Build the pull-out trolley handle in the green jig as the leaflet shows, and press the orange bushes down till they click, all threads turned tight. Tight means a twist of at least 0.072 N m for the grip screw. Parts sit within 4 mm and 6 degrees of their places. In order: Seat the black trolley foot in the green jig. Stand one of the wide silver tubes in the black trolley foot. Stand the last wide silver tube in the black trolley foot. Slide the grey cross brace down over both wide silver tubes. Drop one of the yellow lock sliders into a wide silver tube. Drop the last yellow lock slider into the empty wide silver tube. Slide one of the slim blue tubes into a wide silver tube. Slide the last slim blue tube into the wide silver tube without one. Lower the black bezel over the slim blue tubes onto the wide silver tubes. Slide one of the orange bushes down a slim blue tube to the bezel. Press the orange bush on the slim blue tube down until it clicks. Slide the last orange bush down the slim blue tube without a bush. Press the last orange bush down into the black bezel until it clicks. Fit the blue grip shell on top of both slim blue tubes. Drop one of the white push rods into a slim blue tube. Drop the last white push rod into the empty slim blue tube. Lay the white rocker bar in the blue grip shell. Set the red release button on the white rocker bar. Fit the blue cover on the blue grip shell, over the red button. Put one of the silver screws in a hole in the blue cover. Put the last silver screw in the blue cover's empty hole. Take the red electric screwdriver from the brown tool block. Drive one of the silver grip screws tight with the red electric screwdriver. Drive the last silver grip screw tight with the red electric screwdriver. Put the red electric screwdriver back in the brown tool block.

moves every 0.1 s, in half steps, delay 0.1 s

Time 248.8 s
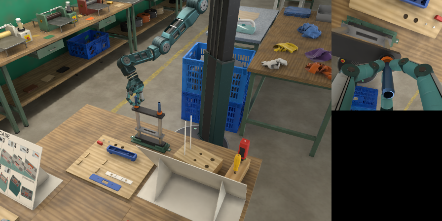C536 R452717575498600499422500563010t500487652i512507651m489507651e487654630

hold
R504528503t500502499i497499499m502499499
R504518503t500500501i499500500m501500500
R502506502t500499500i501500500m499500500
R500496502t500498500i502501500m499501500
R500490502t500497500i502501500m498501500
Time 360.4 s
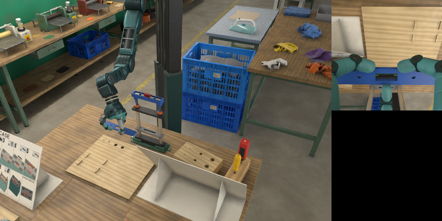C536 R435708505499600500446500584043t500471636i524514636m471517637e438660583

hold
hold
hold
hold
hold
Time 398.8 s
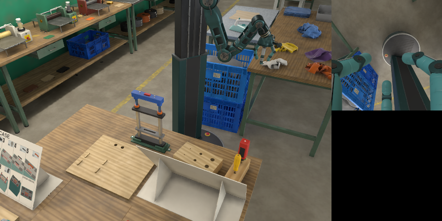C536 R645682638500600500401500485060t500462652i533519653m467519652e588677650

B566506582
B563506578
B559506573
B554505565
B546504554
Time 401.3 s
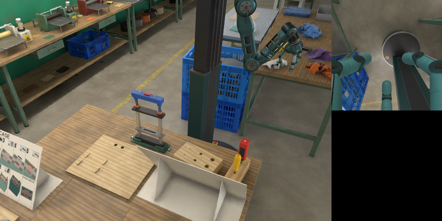C536 R678688622500600501406500466060t500462652i533519653m467519652e621680623

R462534399497538501500
R460534400497538501500
R460534400497538501500
R458534400498538499500
R457534401498538499500
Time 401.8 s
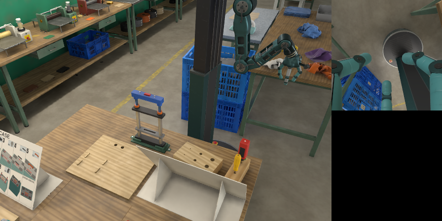C536 R668696596500600500400500499060t500462652i533519653m467519652e609682621

R454534402499538502500
R453534402499538502500
R450534403497538501500
R448534402497538501500
R445532405497536501500
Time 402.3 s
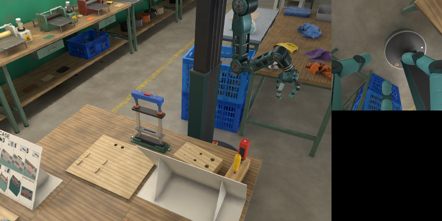C536 R656705571500600501406500533060t500462652i533519653m467519652e604682621

R441530403497534501500
R438528406497532501500
R435528407497532501500
R433526411497530501500
R430526414497530501500
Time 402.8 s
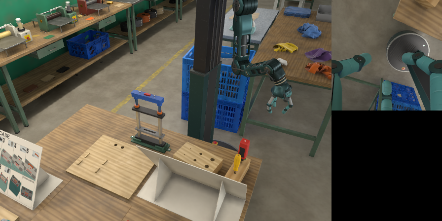C536 R640713547500600501419500559060t500462652i533519653m467519652e604682615

R426524414497530501500
R422524417499528502500
R421524421499526502500
R417522424499524502500
R415520429497524501500
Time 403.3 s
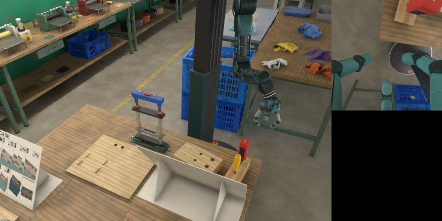C536 R620719526500600501437499577060t500462652i533519653m467519652e603680604

R415520434498524499500
R424518444498520499500
R437512454497516501500
R457508469499510502500
R472506479499506502500
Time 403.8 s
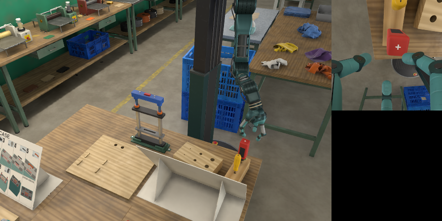C536 R600724512501600500452500588060t500462652i533519653m467519652e597676593

R483504489499504502500
R488500493
hold
R498500499
hold
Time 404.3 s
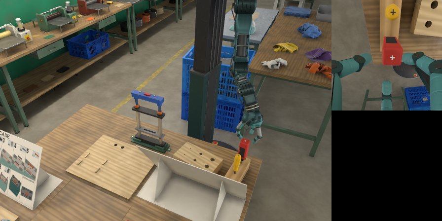C536 R597724509500600500454500589060t500462652i533519653m467519652e596674590

hold
R493504497500502500500
R483512495500504500500
R481532494498506499500
R484552496
R492566499500502500500
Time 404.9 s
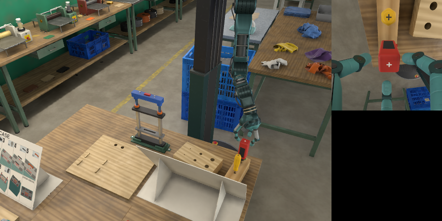C536 R594729508500600500456500590060t500462652i533519653m467519652e595674589

R497572501
R502574501
R500572500
R500560500
R500550500
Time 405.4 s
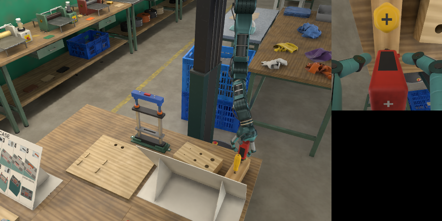C536 R593747508500600500457500590060t500462652i533519653m467519652e594673587

R500534500
R500522500
R500514500
R502512501
R500506500
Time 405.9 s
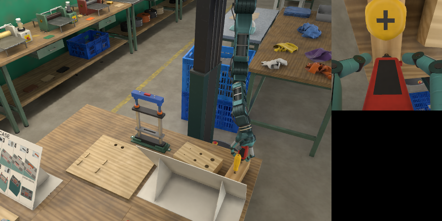C536 R593755508500600500457500590060t500462652i533519653m467519652e594671584

R500502500
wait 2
Rt500505500i495497500m504498500
hold
Rt500505500m504498500
Rt500505500i495497500m504498500
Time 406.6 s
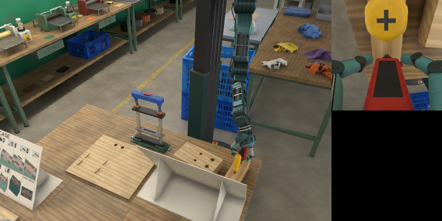C536 R593755508500600500457500590053t500465652i530517653m469518652e594671584

Rt500505500m504498500
Rt500501500i500500499m504498500
Rt500499500m501499500
Rt500515495i480489492m517490493
Rt500530486i464479479m534481480
Rt500539477i454474465m543475466
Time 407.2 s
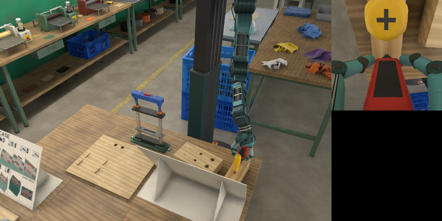C536 R593755508500600500457500590045t500469653i528516652m474515652e594671584

Ri455474466m542476467
Rt500537478
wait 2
R499478497
R499454497
R499424497
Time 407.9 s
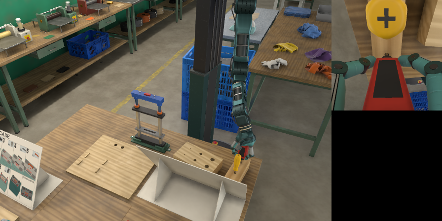C536 R593753508500600500457500590041t500471652i526515652m476514652e594672584

R497404501
R486390507500504500500
R471392512500508500500
R449404522500516500500
R431414529500520500500
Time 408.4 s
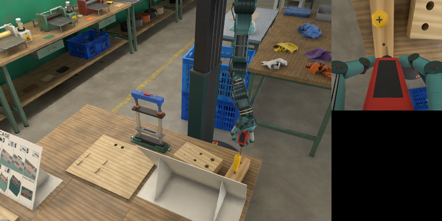C536 R589729510500600499460501592041t500471652i526515652m476514652e594675591

R418420535502524501500
R415422536503526499500i456473467
R413426535503528499500i456473467
R413426537502528501500i456473467
R413428537502528501500i457473467
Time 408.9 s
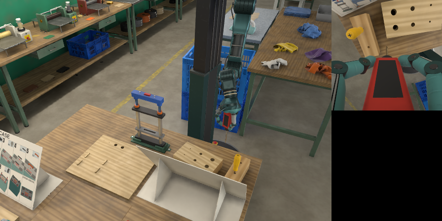C536 R568709518501600499481501598041t500471652i526515652m476514652e588675593

R410430538502528501500i457473467
R410430538500528500500i457473467
R409432540500528500500i457473467
R409434540502528501500i457473467
R409434540502528501500i457473467
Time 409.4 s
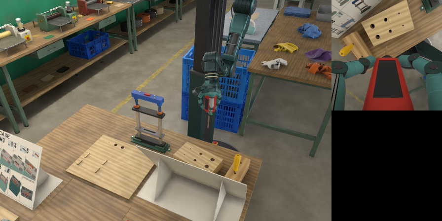C536 R545692528500600499506501600041t500471652i526515652m476514652e578672592

R411436541502528501500i457473467
R410438542500528500500i457473467
R410438544500528500500i457473467
R409440546502528501500i457473467
R408444548502528501500i457473467
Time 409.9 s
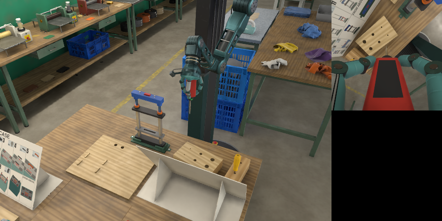C536 R522676539501600499531501595041t500471652i526515652m476514652e563665589

R408446548500526500500i457472467
R407448550500526500500i457472467
R406450552502526501500i457472467
R408456554501526503500i457472467
R409460557499524502500i457472467
